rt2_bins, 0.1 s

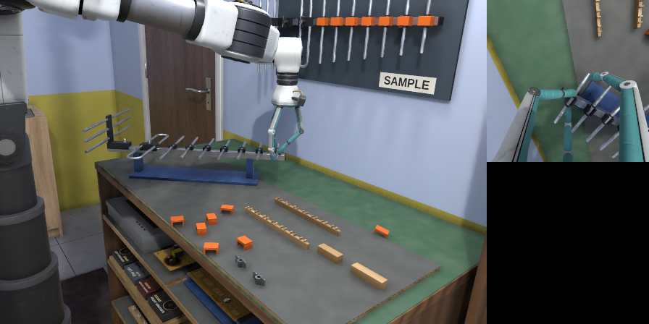R 704 -91 107, 0 0 -100, -72 69 0, 66, tips 0 15 189, 45 27 200, -44 26 200. Base. Camera -85 -903 453, 59 75 -32, 79 -61 2

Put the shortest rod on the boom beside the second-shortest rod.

0 128 128 128 128 128 128 181 128 128 128 128 128 128 128 128 128 128 128 128
